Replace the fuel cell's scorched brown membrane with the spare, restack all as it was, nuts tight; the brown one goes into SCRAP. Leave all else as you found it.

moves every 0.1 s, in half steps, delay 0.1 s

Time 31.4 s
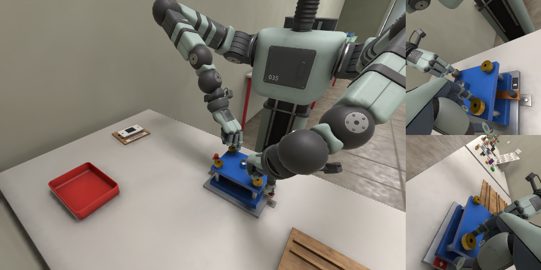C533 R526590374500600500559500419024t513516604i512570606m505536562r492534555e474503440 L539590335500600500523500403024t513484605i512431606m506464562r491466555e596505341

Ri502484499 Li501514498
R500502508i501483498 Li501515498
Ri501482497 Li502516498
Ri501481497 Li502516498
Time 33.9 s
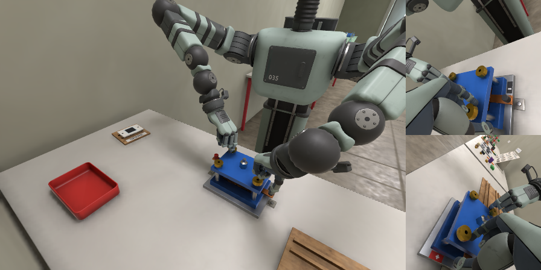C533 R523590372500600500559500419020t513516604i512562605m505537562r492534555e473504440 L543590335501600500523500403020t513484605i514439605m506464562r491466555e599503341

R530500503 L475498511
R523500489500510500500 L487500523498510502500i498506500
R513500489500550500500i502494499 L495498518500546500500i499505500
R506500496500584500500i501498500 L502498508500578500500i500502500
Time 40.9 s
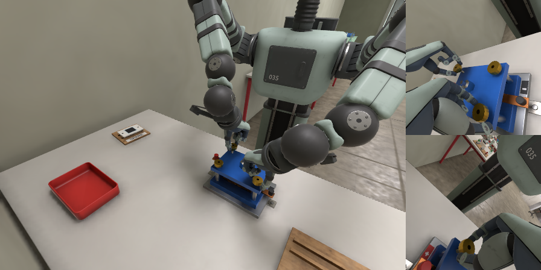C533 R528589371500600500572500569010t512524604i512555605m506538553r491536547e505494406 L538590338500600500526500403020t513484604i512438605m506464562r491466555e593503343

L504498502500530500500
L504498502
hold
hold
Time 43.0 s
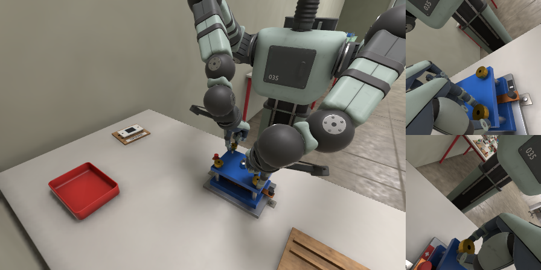C533 R528589371500600500572500569010t512524604i512555605m506538553r491536547e505494406 L539590338500600501499501400011t512478604i513445605m506464561r491466554e588508344

L502498502500394500500t502481494i502518494m500500497e569454483
L502498502500392500500t503481494r500500498
L502498502500392500500m500500497r500500498
L500498502498392500500
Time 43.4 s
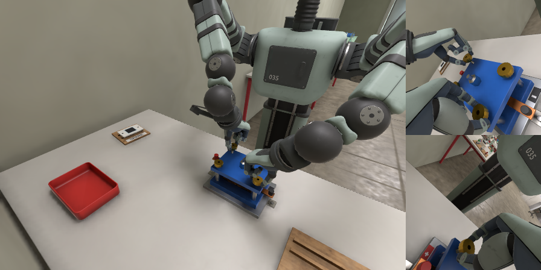C533 R528589371500600500572500569010t512524604i512555605m506538553r491536547e505494406 L539590338500600500569500427010t512477604i512445605m506463558r491466551e601498342

L500498504498392500500i503519493m500500497r500500498
L500498504498392500500
L502500502498392500500m500500498r500499498
L502500502498394498500e468472535
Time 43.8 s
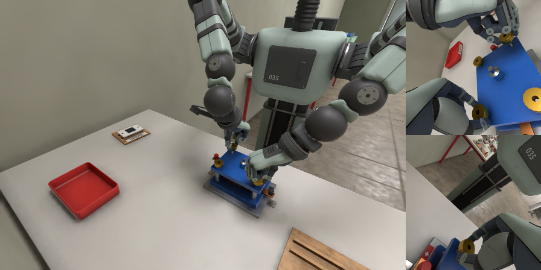C533 R528589371500600500572500569010t512524604i512555605m506538553r491536547e505494406 L539590338500600500600500498010t512477604i512445605m506463554r491466549e609489345

L502498502498396498500
L500498502498402500500m500499499r500499499
L500494504498434502500
L500492504
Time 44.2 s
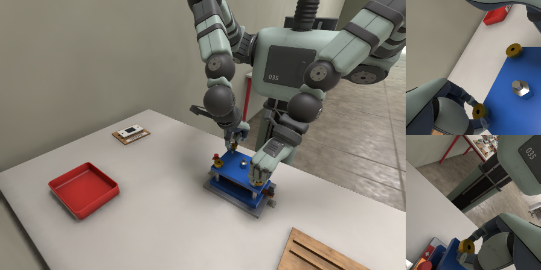C533 R528589371500600500572500569010t512524604i512555605m506538553r491536547e505494406 L539590338500600500576500565010t513476604i512445605m506463553r491465548e599483355

L500492502500494500500
L502492500
Rt502519493 L500492500
hold
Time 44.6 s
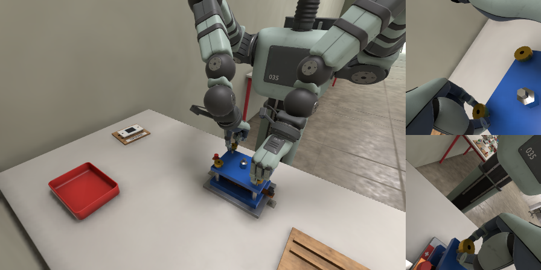C533 R528589371500600500572500569010t512524604i512555605m506538553r491536547e505494406 L539588338500600500572500570010t514477604i512445605m506462553r491464548e596481358

hold
hold
R502486502500504500500 L502486502500506500500
R502474504500510500500t501517495i503482494 L502476500500512500500t501484495i503518494r500499499
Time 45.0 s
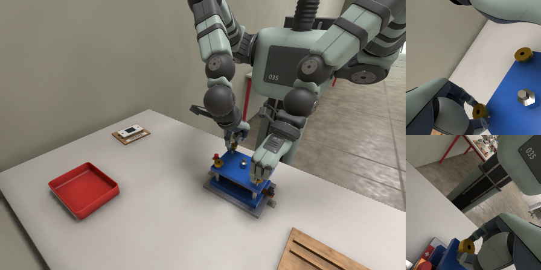C533 R528589371500600500572500569010t513524604i512555605m506538553r491536547e505494406 L539588338500600500572500569010t514477604i512445605m506462553r491464548e596481358

R503470512500524500500t501516495i503483494 L500474494500522500500t501485495i503517494
R507478520500536500500t501515495i503484495e446500542 L499482484500534500500t501486496i503516495
R508506536500546500500 L494506464500546500500t500486496
R512536553500554500500t501514496 L492534446502554500500t500486496i502515495
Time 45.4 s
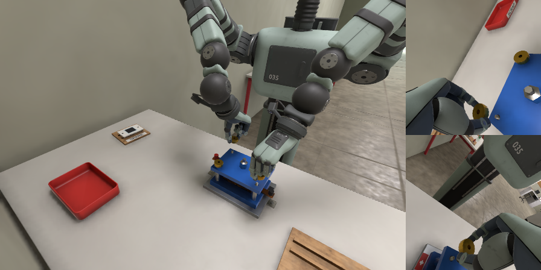C533 R529584374499600500585501553010t513524604i513555605m506538553r491536547e498492412 L538583335500600500585500553011t513477604i513445605m506462553r491463547e603480356

R515558565500558498500i502485495 L491554434502560500500t500487496
R519566571498560498500 L491562430500562500500
R519572569498562500500 L496572446498566502500
R515574561500562500500 L499578468498564502500
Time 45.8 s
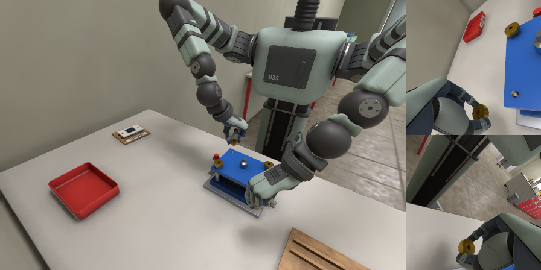C533 R532596388500600500599500513011t513523604i513555605m506538553r491536547e482500425 L536595321501600501599499512011t513477604i513445605m506462553r491463547e607493342

R510568541500552500500 L501572486500552500500i502514496
R505558520498540500500 L500558498500538500500
R502542506498522500500i502486496 L502540502500520502500
R502526502 L502526502
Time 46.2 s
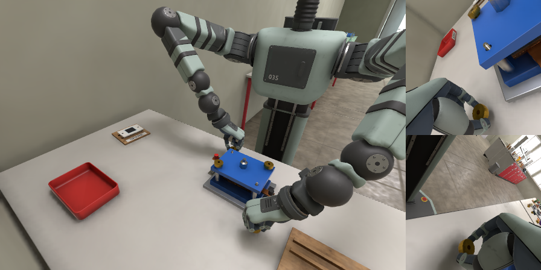C533 R534610395500600500598500478011t513523604i513555605m506538553r491536547e474511432 L536610318501600500597500478011t513477604i513445605m506463553r491463547e602510336

R502512500 L502510502
hold
hold
hold
hold
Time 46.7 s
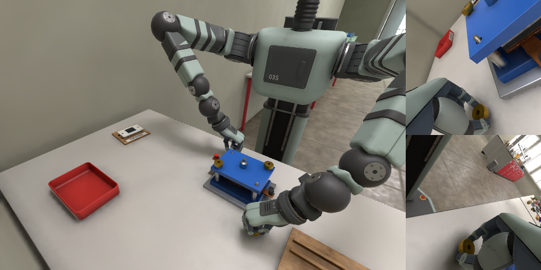C533 R534613395500600500597500477011t513523604i513555605m506538553r491536547e473514431 L536612318500600500597500477011t513478604i513445605m506463553r491463547e602513335

R500500502t501510497i501489497 L502502502t501490497i502510497
R500502502t500504499i500496499 Lt500496499i500503499
Rt500499500i500501500 Lt500501500i500499500
R502496500 L502498502
R502486500t500499500 L502486502t500501500i500499500
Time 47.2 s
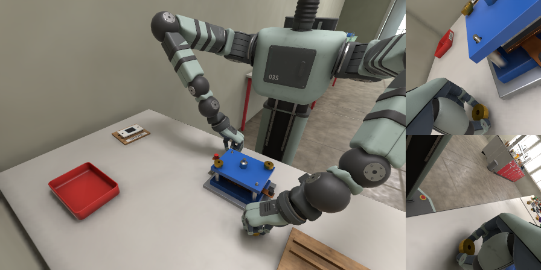C533 R534613395500600500597500477012t513522604i513556605m506538553r491536547e473514431 L536612318500600500597500477013t513479604i512444605m506463553r491463547e602513335

R502470502500502500500i500501500 L500468500500504500500t500501500
R500450502500516500500t500497500i500503500e494474536 L500444500500524500500t500503500i500497500
R498434496500530500500t500494500i500507500m500499503r500499502e492468550 L502426506500548500500t500506500i500493500m500501503r500501502
R491426474500544500500t500491500i500509500m500499506r500498505e496464548 L507418518500566500500t500509500i500490500m500501506r500501504
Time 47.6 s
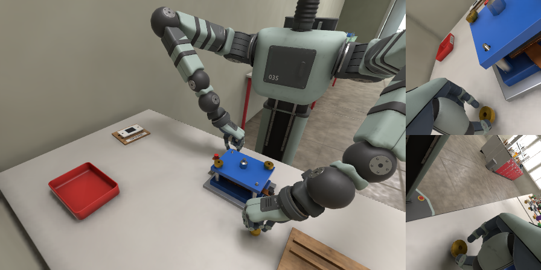C533 R534607395500600500596500473014t513521604i513558606m506538553r491536547e473510435 L536606318500600501595500470015t513480604i512443605m506463553r491463547e602510336

R478428447500554500500t500492500i500507500m500499506r501498506 L514422537500576500500m500501506r500501504
R469438427500558500500m500500505r501499505 L525436559502580500500m499500505r500501505
R466448414500558500500m500500504r500499503 L532448578502580500500m499500504r500501504
R464452410500556500500r500500502 L538454590502580500500r500501504
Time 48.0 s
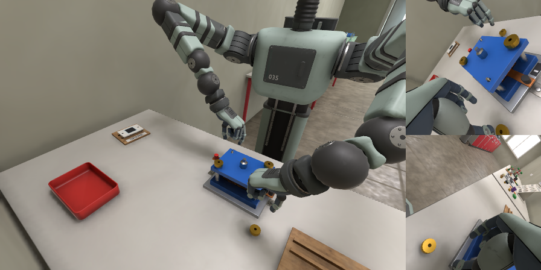C533 R529593385500600500580500440027t512512604i513567606m506536560r492534553e473503443 L539590325500600500567500426028t513489604i512433605m506464559r491465551e601503339

R464454410500556500500 L540458594500580500500
R464456412498556500500r500500501 L538462592500580500500
R468464418498554500500 L534468586502578500500
R475488435500552500500e522494457 L527492563502572500500
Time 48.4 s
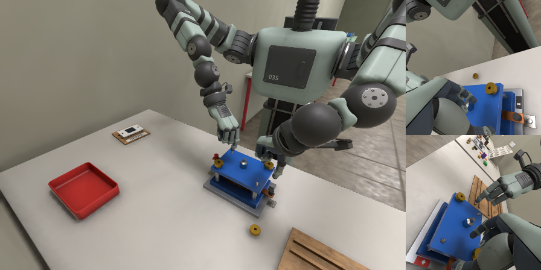C533 R521583366500600500549500413028t512511604i513567606m506536562r492534555e478496438 L546581344500600499514499401028t513489604i512433605m505464562r491466555e595492349

R484514455500548500500 L518518541502562500500
R491530476500534502500 L509532520502544498500
R496532492498520502500 L504532508500526500500
R502520500 L504520504500512500500
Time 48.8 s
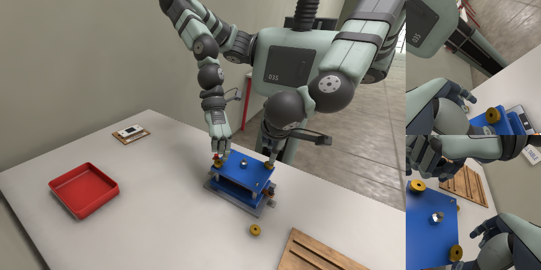C533 R516584355500600501518501402028t512511604i513567606m506536562r492534555e482496429 L550583354500600501469501405029t513489604i512433605m505464562r491466555e585492357

R504506504500502500500 L504506502
hold
hold
R502498500
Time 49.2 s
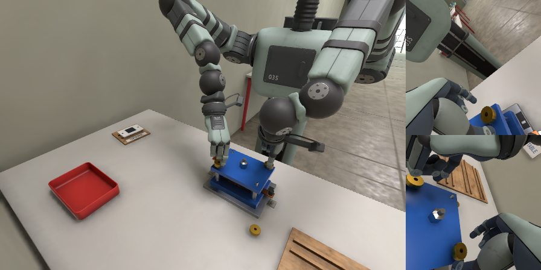C533 R516587355500600500514500401028t512511604i513567606m506536562r492534555e482497428 L551586354501600501464501407029t513489604i512433605m505464562r491466555e583493358

hold
hold
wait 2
R502508502t500504500i500496500 L504508500t500496500i500503500
R500516504t500505500i500495500 L504518498498500502500t500495500i500505500
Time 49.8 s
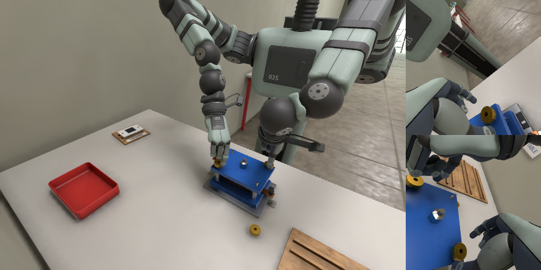C533 R516587355500600500514500401028t512511604i513567606m506536562r492534555e482497428 L551586354501600501464501407029t513489604i512433605m505464562r491466555e583493358

R500522504t500505500i500495500 L504522500t500495500i500505500
R500520504t500504500i500494500 L502520502t500496500i500505500
R500512502t500504500i500494500 Lt500496500i500505500
Rt500504500i500494500 L502502500i500505500
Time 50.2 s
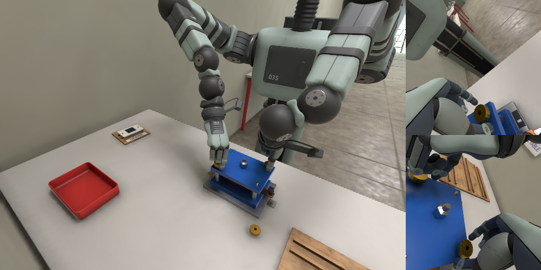C533 R516591355500600500514500401020t513516604i513561606m506536562r492534555e482500427 L551590354500600500464500407021t513484604i513438605m505464562r491466555e581495358

Rt500504500i500494500 Lt500497500i500505500
Rt500504500i500499499 Lt500497500i500505500
Rt500504500 Lt500496500i500499500
R502498502500494500500t500504500i500500499 L502500502500494500500i500499499
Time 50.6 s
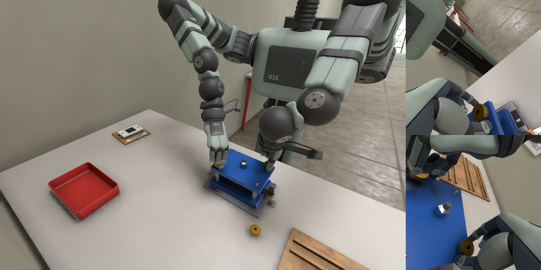C533 R516592355500600500514500401014t513520604i513557606m506536562r492534555e481500426 L551591354500600500464500407016t513481604i512442606m505464562r491466555e581495358

R502498502500470500500t500504500 L502500502500470500500t500496500
R502498500500442500500t500499500 L502500502500442500500t500496500e546488468
R502498500500428500500t500508498i501490498m500500499r500500499 L504498500500428500500i500503500
R502498500498426500500t501518494i503481494m500500497r500500497 L504498502500426500500t501488497i502513498m500500498r500500498
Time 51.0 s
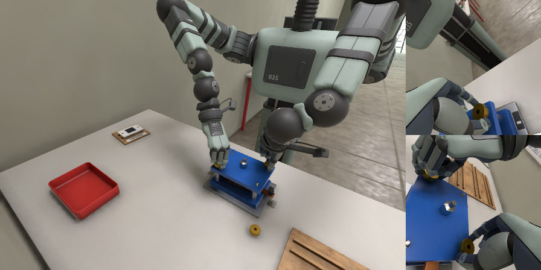C533 R516592355500600500535500406012t513523605i512559605m506536562r492534555e480501428 L551591354500600500485500401013t513477604i513441605m505464562r491466555e585494355

R502498500498426500500i503483495 L502498502500426500500t502480493i503521494m500500497
R502498502500424500500t500518494m500500497 L502498502500426502500t503477491i503522492r500500498
R504496502500424502500t500518494i502484495m500500497r500500498e518510461 L502500502500426502500t504475490i503523491m500500497r500500498
R504496502500430502500i502483495r500500498 L502498502500430500500r500500498
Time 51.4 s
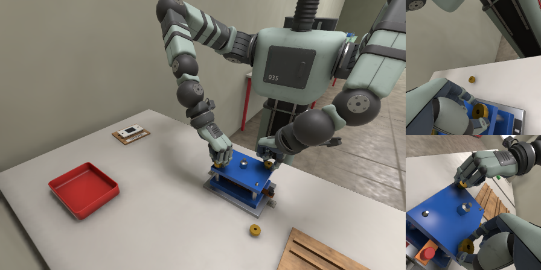C533 R516592355500600500578500438009t514524604i514556605m506537559r492534553e480503425 L551591354500600500539500408009t512475604i513444605m505464559r491466553e596489351

R504498502500456500500t501519493i502483494m500500497r500500498 L502498502500456500500m500500497r500500498
Rt501522492i503481493r500500498 Lr500500498
Rt501524491i503479492m500500497r500500498
Rt502525490i504478491r500501498 Lm500500498r500500498
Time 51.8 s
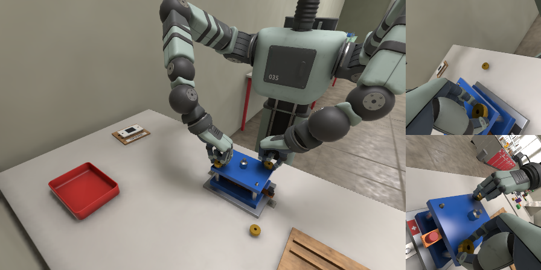C533 R516592355500600500595500467009t513524604i513555605m506537556r492534550e483504420 L551591354500600500567500426009t512475604i513444605m505464556r491466551e601486350

Rm500501498r500501498
Lm500499498r500499498
Rt501513496i499488496 Lt502487496i502512496m500500499r500500499
Rt502500500i497499500m500499501r500499501 L502500502t499500500i500501500m500500501r500500501
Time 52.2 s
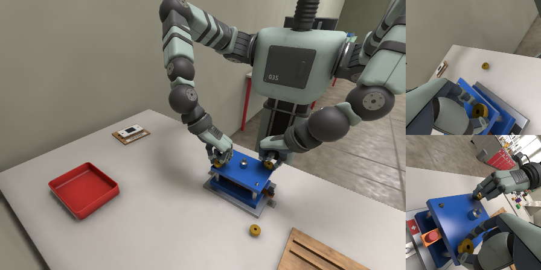C533 R516592355500600499594500467009t511524604i517555605m506537553r492535548e483504420 L551591354500600500567500426009t512475604i513444605m505463554r491465549e601486350

Rt502499500i497501500 Lt500501500i500499500
Ri498501500
Rt502501500i499501500 L500498500t500500499i500499500
R500498500t502500500i499502500 Lt500501500
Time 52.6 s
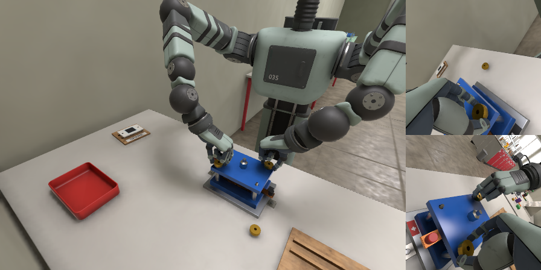C533 R516592355500600500594500467013t511521604i514556605m506536554r492534549e483504420 L551591354500600500567500426012t512477604i513442605m505463555r491465550e601486350

R492498502t502497500i500505500 L506498496t500505500i500495500m500500501
R480498507 L517498487t501507500i500494500m500500504r500501503
R475498517 L517498477t501505500m500500505r500501504
R481500525 L507498470i500499500m500500505r500500504
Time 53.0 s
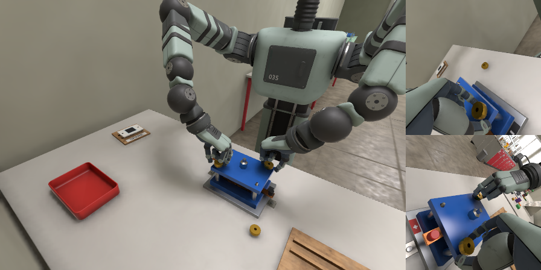C533 R514591356500600500594500467018t513519604i513563605m506536554r492534549e483504421 L552591352500600500567500426019t512481604i513436605m505464556r492466550e602486350

R475502529i500493499 L510500462r500500503
R457502526i501489499 L524500457i500509500m500500502
R450500506i500486499 L539500472i501514500
R457498472i499486499 L552500504i503516500m500500501
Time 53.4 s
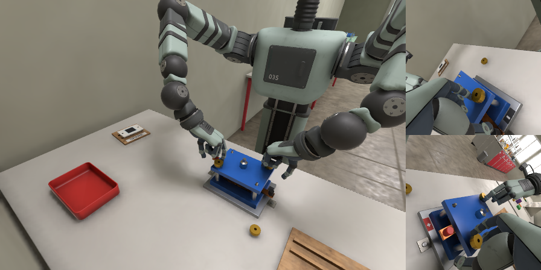C533 R509592361501600500595499468022t513518604i514569605m506536554r492534549e481503425 L554590345499600500567500426027t513484604i510425605m505464561r492466555e604488347

R488498457t499499500i499498500m500500503r500500503 L542500536i503510499
R520496453i499502501m500500505r500500504 L515498555i501502500
R538498468i499504501m500500505r500500505 L488498549i500499500
R540500496500500500500i500503500m499500505 L467498526i499498501
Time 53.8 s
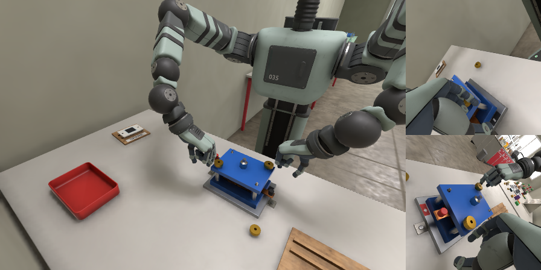C533 R505591353500600500594500467018t513517604i513559605m506536557r492534551e483505420 L561590350500600500567500426020t513484604i514440605m505464562r492466555e607484349

R533500520r500500503 L462498502
R521498531i500501500 L469500485
R510498537 L479498475
R500500538 L488498465
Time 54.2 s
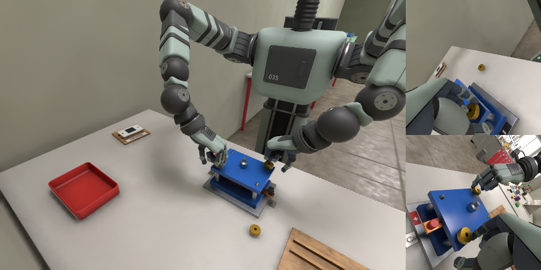C533 R512591354500600499594500467021t513517604i511566605m505536561r492534555e483504420 L555590353500600501566500425022t513484604i514435606m505464562r492466555e603485350

R480502533i502491500 L502500460i499509499
R457502528i502488499 L522500455i499514499
R450500506i501484499 L541500470i501518499
R455498472i500485498 L554500502i503516498
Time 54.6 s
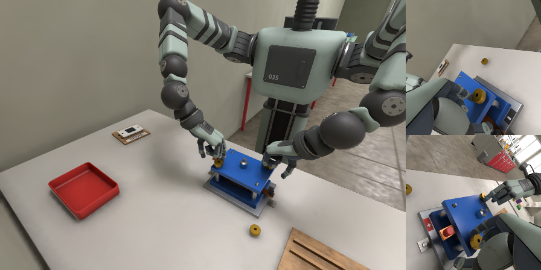C533 R509591361501600500595499468024t513517604i514570606m505536562r492534556e481502425 L554590345499600500567500426025t513484604i510429605m505464562r492466555e604488348

R486498455i500498500 L541498532i501504499
R518496451i499503500m500500501 L516498553i500497500
R537498470i499505501 L488500549i500495501
R540500498e504506490 L467500526i500496501
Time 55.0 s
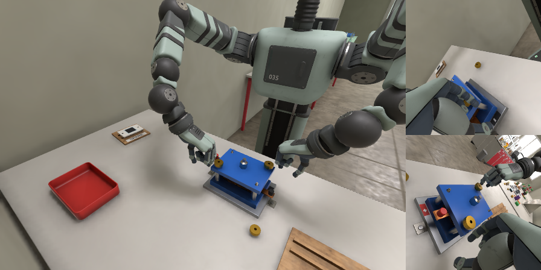C533 R505591353500600500594500467018t512517604i513559605m505536562r492534556e483505420 L561590350500600500567500426019t513484604i513442604m505464562r492466555e607484350

R533500520 L464498502
R521500531 L469498485
R508498536 L477498475
R498500538 L486498465
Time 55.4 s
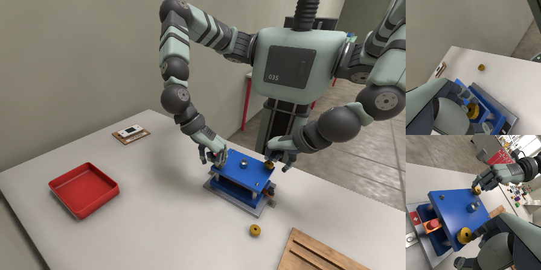C533 R512591354500600499594500467021t512517604i511566606m505536562r492534556e483504420 L555590353500600501566500425021t513484604i515436606m505464562r492466555e603485350

R480502533i502491499 L502500460i498508499
R459500526i502488499 L522500455i498514499
R450500506i501484499 L541500470i500518499
R455498472i500486498 L554500502i502518499
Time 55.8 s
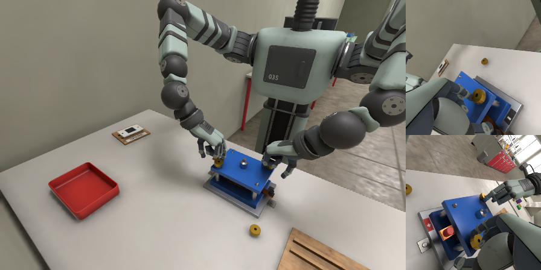C533 R509591361501600500595499468024t512517604i514570606m505536563r492534556e481503425 L554590345499600500567500426026t513484604i510428605m505464562r492466555e604487348

R486498455i499497500 L543500532i501505500
R518496451i499503501 L516498553i501498500
R537498470 L488498549i500495501
R542500498i500503500 L467498526
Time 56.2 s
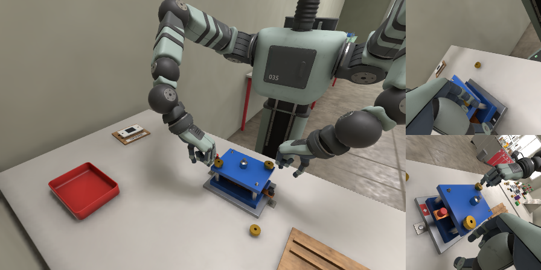C533 R505591353500600500595500467018t512517604i513559605m505536563r492534556e483505420 L561590350500600500567500426018t513484604i513442605m505464562r492466555e607484350

R533498520 L464500502
R521498531 L469500485
R508500536 L477498475
R498500538 L484498465
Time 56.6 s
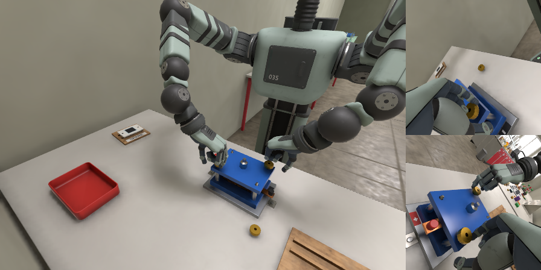C533 R512591354500600499594500467021t512517604i511566605m505536563r492534556e483504420 L555590353500600501566500425021t513484604i514437606m505464562r492466555e603485350

R479500531i502491500 L500500460
R457500526i502488500e483504525 L522500455i499513499
R450500506i500485499 L544500468i501517499
R457498472i499486499 L554500502i503516498
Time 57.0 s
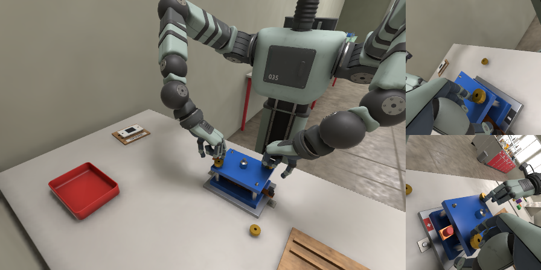C533 R509591361501600500595500468023t512517604i514569606m505536563r492534556e481503425 L554590345499600500567500426025t513484604i510429605m505464562r492466555e604487348

R488498455i499498500 L540498534i501505499
R520498451i499503500 L516498553i500498500
R537498470 L488498549i500495501
R540500498i500503500 L467498526
